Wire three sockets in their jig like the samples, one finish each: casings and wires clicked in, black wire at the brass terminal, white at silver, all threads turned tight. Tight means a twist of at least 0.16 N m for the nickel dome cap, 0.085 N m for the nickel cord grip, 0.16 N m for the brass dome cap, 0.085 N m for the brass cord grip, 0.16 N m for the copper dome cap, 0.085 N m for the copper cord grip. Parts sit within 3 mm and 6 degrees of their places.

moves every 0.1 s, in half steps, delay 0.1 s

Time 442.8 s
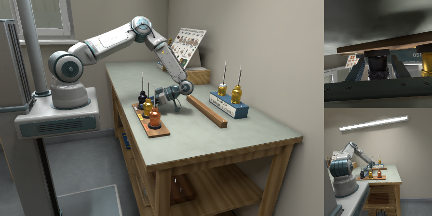C523 R480600495409542509490500400058e477513517

hold
hold
R503486499499494486500e477474513
R503470499499490472500e452442517
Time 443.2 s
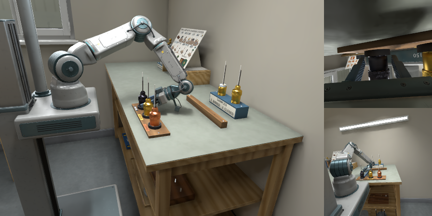C523 R480600495410543509490500400058e477512517

R502458501499486459500
R500456500500484453500
R500456500502482449500
R498460499502482449500
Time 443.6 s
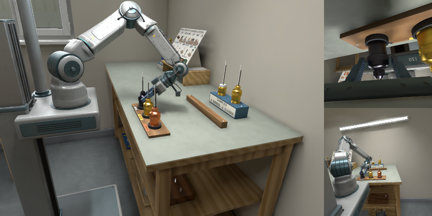C523 R481593496423564501499500400058e464497520

R496470498504484454500e410420490
R496480498503488465500
R498490499501492480500
R500496500500496491500
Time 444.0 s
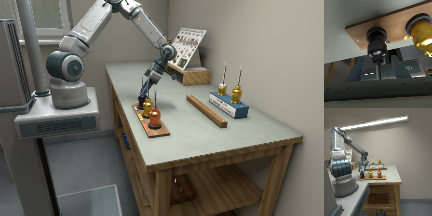C523 R480586495449586494510500401058e446480519

hold
hold
R497500501502500501471
R497500501502500501460
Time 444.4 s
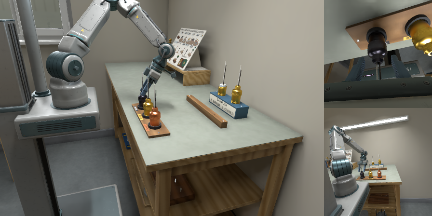C523 R480586495451587494512499401058e444478518

R498500499502502501460
R500500500500500500460
R500500500500500500500
R500500500500500500474
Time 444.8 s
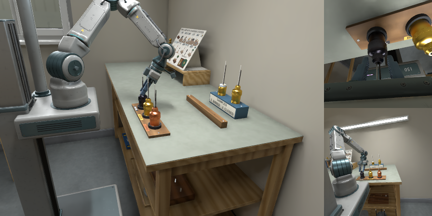C523 R480586495450587494511500401026e444478518

hold
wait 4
R500500500500510500500
R500502500500518500500
R500502500500516500500
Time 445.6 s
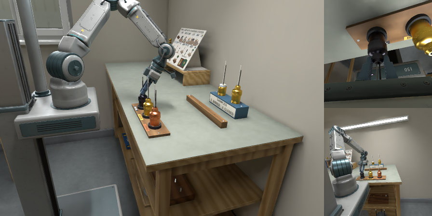C523 R480586495450587495510500400024e444478518

hold
hold
R500502500500502500510
R500502500500502500508
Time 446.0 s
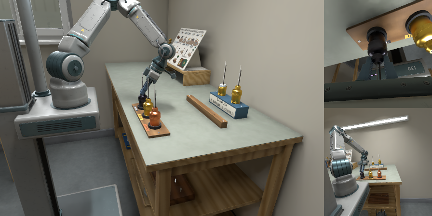C523 R480586495450587499503500400024e445478517

R500500500
hold
hold
hold
R511484501
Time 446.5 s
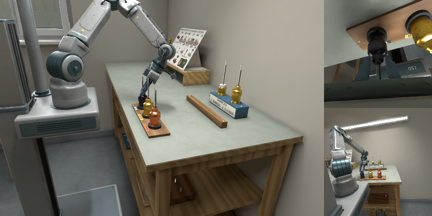C523 R480586495450587499503500400032e445478517

R520466501
R525456500
R523454499e495492493
R521444500
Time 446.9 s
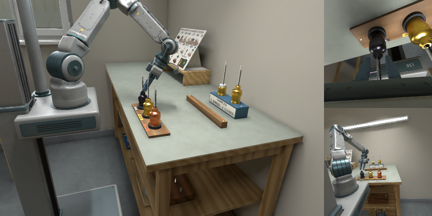C523 R483579495450587499503500400032e444476515

R517434502
R509436500
R505440498500500500540
R504422500500500500540e472474476
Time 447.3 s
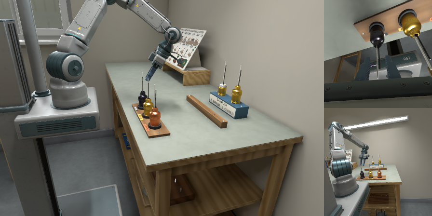C523 R486567496450587499502501400032e441473512

R504398500500500500540e466470470
R503396499500500500512
R501414498499500502500
R501450498
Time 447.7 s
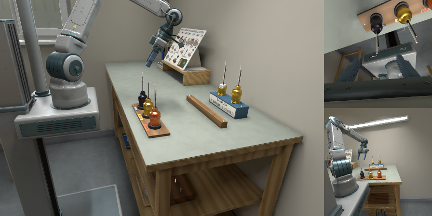C523 R487550496451587499503501400080e435467506

hold
hold
hold
hold
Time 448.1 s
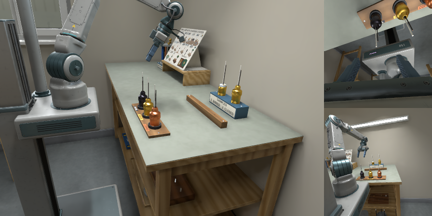C523 R487544495450586499502500400080e433465504

R508502481500506500500
R515506460500514500500
R518508449500516500500
R519510447500516500500
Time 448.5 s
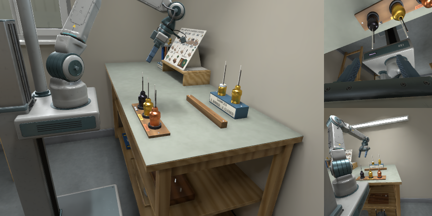C523 R488544492450586501498500400080e435465503

R522512433500522500500e538512493
R532516410500530500500e554518488
R538518391500536500500e569524478
R541520386500538500460e578528469
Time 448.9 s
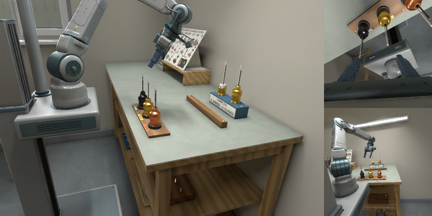C523 R494547475451586511479500402080e443468501

R540522383498538499460e582532460
R539524385498538499467e582536453
R532538397500534500500e577540453
R522552416500528500500e567542459
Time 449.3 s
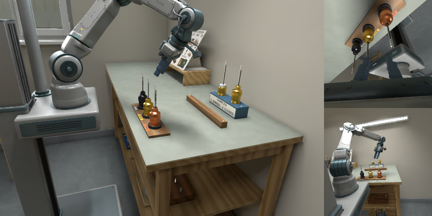C523 R501552451455586523454500411036e459474493

R509562453498518499500e545534479
R497560485e525524495
R487552507e510512507
R483542511e503506511
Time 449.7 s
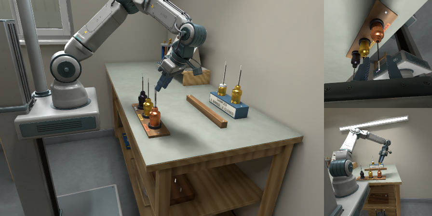C523 R502564443458586528445500417036e470481487

R483538511e502504513
R482538513e502506513
R482536513500500500500e502506510
R483532511e502506508
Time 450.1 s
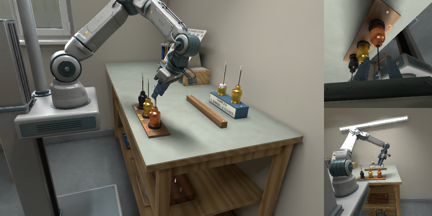C523 R498572445458587527445500417036e470483489

R488520505e502504505
hold
hold
hold
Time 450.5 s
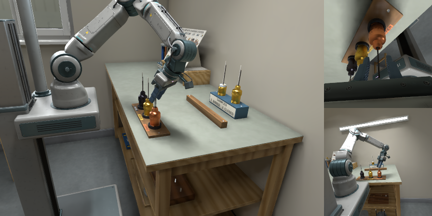C523 R496575447458587527445500417036e471484490

R501498498500502500478
R501498498500502500464
hold
hold
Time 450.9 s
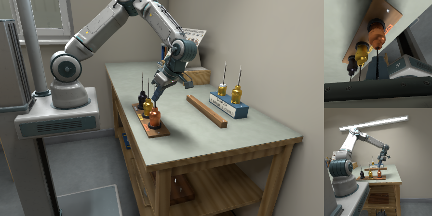C523 R496575446458587528444500417002e471483490

hold
R500500500500508500500
R500500500500520500500
R500500500500532500500
R502500501500542500500
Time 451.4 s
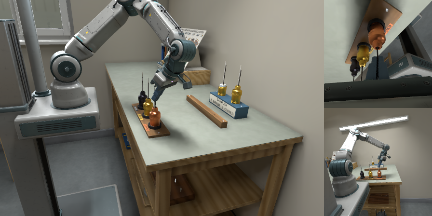C523 R496575446461587531437500422002e471483490

R502500501500548500500
R501500503500550500500e498498495
R502500501500548500500
R501500503500546500500
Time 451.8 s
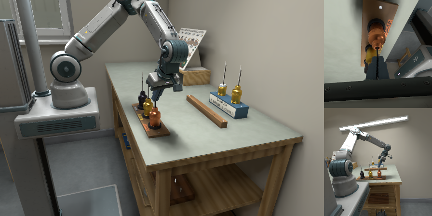C523 R497575447474587542415500447002e471483488

R502500501500538500500
R502500501500528500500
R502500501500514500500
R500500500
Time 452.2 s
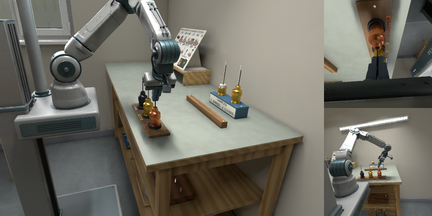C523 R497575447484587547405500468002e470481487

hold
hold
R500500500500500500538
hold
hold
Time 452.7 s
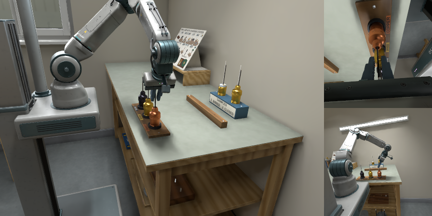C523 R497575447485587547405500470029e469481487

hold
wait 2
R505476487e500498496
R510452473e496490486
R512436465e492486480
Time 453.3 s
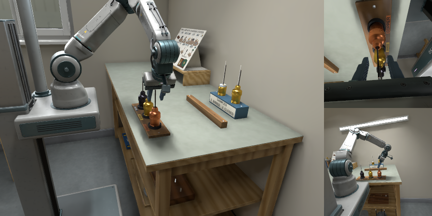C523 R497574446485587547405500470040e469481487

R510436464
R511436467
R509434471500500500540
R507420474
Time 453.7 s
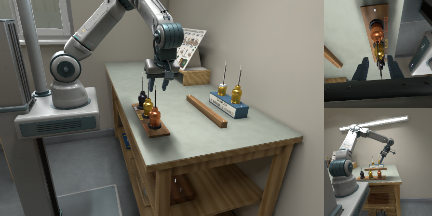C523 R499561439485587547405500470040e467478483

R507410479e480480482
R506410485e475478482
R504426488e468472474
R501454494e474476477
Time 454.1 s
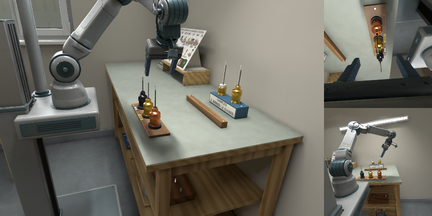C523 R501544435485587547405500470080e463473479

R500482496e489488487
hold
hold
hold
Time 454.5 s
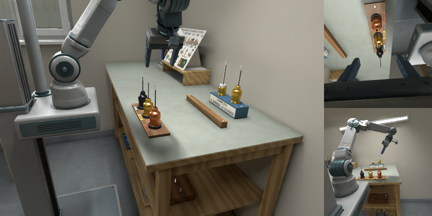C523 R501538434485587548405500470080e459470476

hold
hold
hold
hold
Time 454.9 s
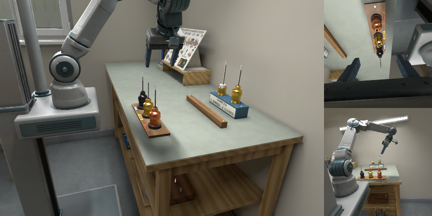C523 R501538434485587548405500470080e459470476

hold
hold
hold
hold
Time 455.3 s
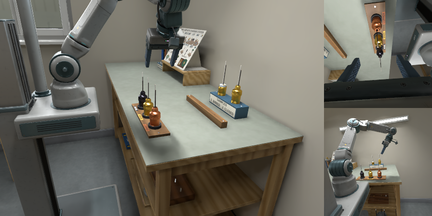C523 R501538434485587548405500470080e459470476

done
